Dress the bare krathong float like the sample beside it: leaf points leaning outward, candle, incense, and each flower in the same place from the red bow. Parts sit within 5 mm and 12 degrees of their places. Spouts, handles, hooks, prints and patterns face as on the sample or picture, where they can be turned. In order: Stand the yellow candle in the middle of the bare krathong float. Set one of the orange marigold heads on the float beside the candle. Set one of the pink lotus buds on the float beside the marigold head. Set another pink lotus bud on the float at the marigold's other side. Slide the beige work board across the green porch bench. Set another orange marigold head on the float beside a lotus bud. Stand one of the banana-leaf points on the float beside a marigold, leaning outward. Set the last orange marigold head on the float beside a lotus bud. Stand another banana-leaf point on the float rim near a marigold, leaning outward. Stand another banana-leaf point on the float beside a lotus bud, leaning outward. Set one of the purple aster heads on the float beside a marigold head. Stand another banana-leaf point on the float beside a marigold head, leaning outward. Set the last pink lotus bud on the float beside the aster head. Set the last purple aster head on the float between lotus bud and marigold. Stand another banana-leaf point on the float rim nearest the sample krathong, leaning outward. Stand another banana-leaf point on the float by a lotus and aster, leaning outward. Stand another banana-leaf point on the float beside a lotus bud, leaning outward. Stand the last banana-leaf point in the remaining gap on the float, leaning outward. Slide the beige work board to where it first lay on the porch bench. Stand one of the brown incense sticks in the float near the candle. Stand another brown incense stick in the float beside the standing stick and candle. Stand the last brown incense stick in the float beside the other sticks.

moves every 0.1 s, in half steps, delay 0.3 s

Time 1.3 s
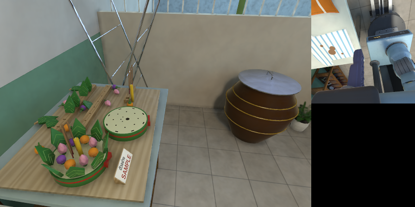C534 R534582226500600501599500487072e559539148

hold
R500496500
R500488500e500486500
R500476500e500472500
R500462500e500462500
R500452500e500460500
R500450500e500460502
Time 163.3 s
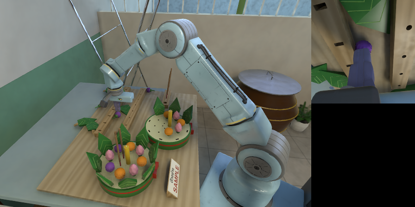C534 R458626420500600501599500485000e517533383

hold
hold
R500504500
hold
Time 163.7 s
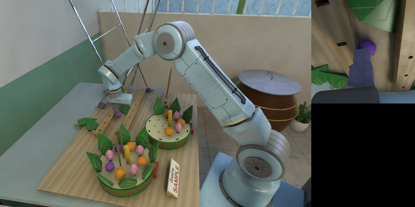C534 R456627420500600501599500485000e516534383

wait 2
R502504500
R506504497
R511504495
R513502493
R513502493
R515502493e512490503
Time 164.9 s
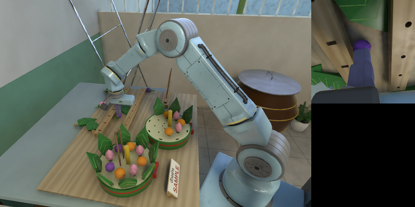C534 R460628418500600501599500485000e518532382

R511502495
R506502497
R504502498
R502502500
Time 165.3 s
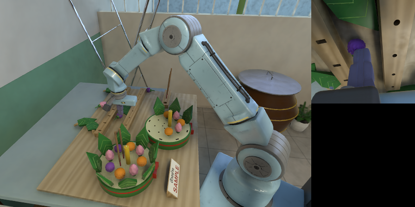C534 R462627416500600501599500485000e520530382

hold
hold
hold
R500496500
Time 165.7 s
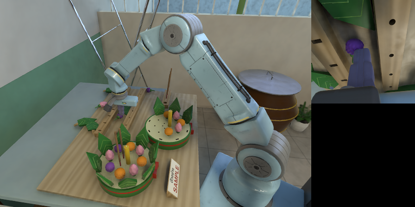C534 R463628416500600501599500485000e520529382

R498492500
R492492503
R487494507
R485500509
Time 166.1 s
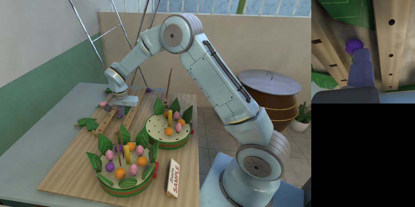C534 R463627416500600501599500485000e520529381

R485504507
R489510505
R496510502
R502508500
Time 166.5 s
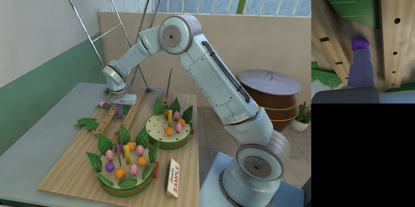C534 R461626417500600501599500485000e519530382

R504506498
R506504497
R509504495
R511504495
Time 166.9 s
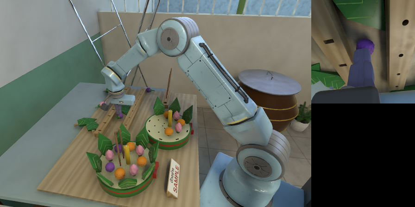C534 R460627417500600501599500485000e518531382

R511504495
R508502497
R506502497
hold
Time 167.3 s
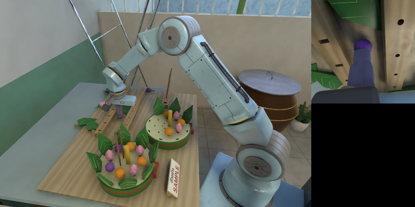C534 R461628417500600501599500485000e519530382

hold
hold
R500486502498500502500
R497472506492504501500
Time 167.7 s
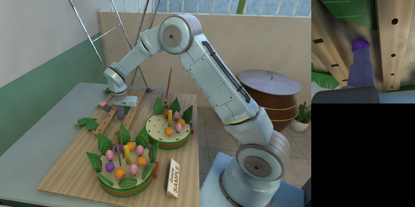C534 R463628416500600501599500485000e520529381

R497474508481512504500
R493490509469518505500
R495498514461524506500
R493500513457526506500
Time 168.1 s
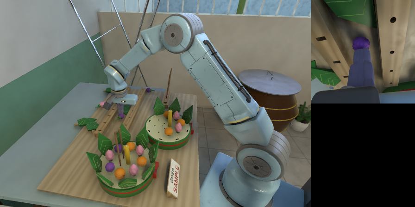C534 R463625416499600498599500484000e521529382

R493500511454526501500
R493502511454526499536
R493504511454524499500
R495504512458522498500
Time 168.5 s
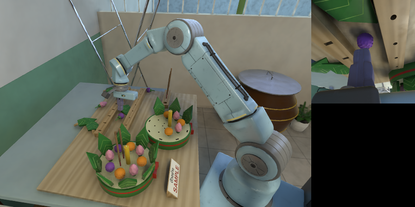C534 R461623419493596472595498468000e524535393

R493510507466516497500
R494514501478510498500
R496510498490504499500
R500504498
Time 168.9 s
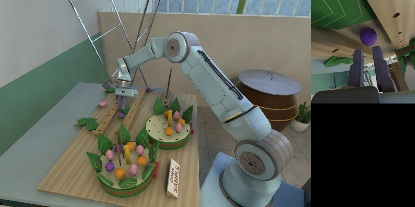C534 R460624421486581444587483454021e524547404

hold
R500500500500500500500
R500502500
R499514492
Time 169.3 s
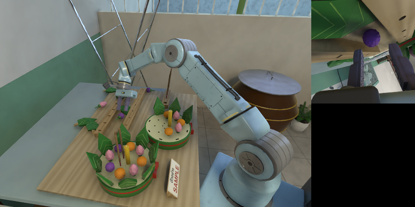C534 R459626421484575436585477452036e524552407

R496528481500502500500
R494530477
R496524480
R500520482
R502520482500500500483
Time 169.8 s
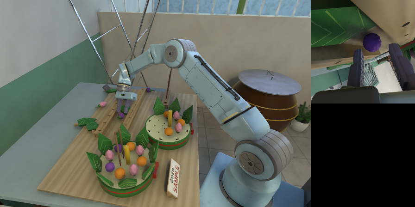C534 R459629419484575436584477452036e523552407

hold
hold
hold
hold
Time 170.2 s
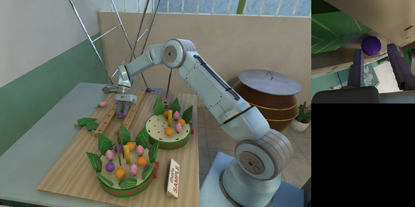C534 R459630418485575435584475452033e523552407

R498510496
R498508496502500502491
hold
hold
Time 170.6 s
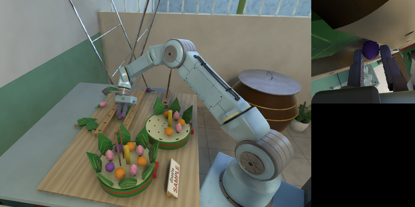C534 R459631416485575435584476452023e523552407

R498506500500500500505
hold
hold
hold
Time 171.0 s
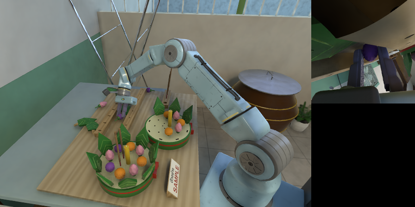C534 R459631416484575436584476452020e523552407

R498506500502500500515
R496506502
hold
hold
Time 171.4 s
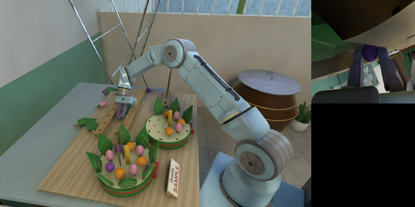C534 R459632416484575435584476452020e523552407

hold
R500502498501504508497e517492508
R498502496502508516500
R499502494503506512500
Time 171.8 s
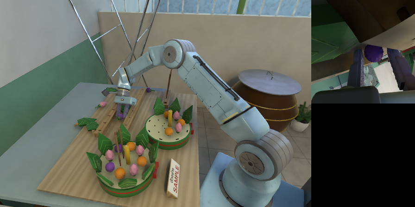C534 R458632416484575436584476452034e522552407

R499502494502502504487
R501502494
hold
hold
